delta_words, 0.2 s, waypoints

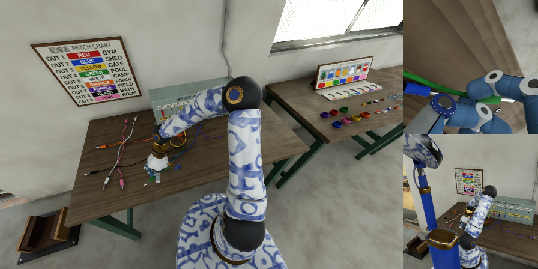R -215 654 311, -27 93 -24, -66 -36 -66, 14, tips 0 28 101, 9 -1 129, -8 0 129. Base. Camera 705, 0 75 66, 100 0 0

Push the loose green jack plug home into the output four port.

R right 30 up 10 away 20 cw 13 close 4t500500499i487498491m515499490 B500500500
